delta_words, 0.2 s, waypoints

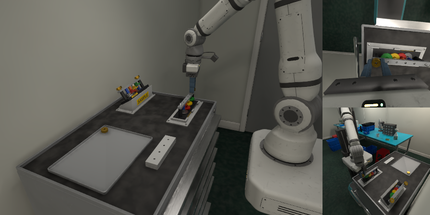R 132 375 915, 0 100 0, -26 0 -97, 25. Base. Camera 457, -1 46 89, 100 2 0

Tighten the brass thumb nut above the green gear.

R right 1 cw 14 open 15 B500500500
